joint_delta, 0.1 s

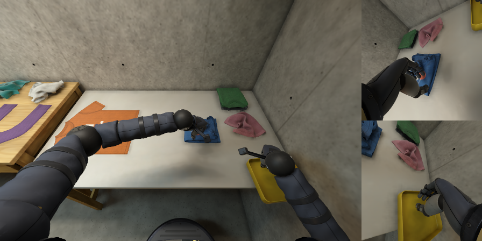R joints -12 35 -4 130 -2 -90 45, 396 -362 95, -4 -18 -98, 88 -47 5, 14, tips 15 32 124, 21 61 125, 4 62 125, -13 63 122, -28 65 109. L joints 63 14 -84 91 39 -61 36, 530 -81 113, 6 6 -100, -71 71 0, 28, tips 15 -25 124, 21 -69 125, 4 -68 125, -12 -69 122, -28 -71 109. Torso joints 747. Base. Head 0 49. Camera 128 -1 676, 66 0 -75, 0 -100 0

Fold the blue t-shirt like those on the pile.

R499513536472534498489501t500500500i500500500m500500500r500500500l500500500 L500500500500500500500499t500500500i500500500m501500500r500500500l500500500 B500500500
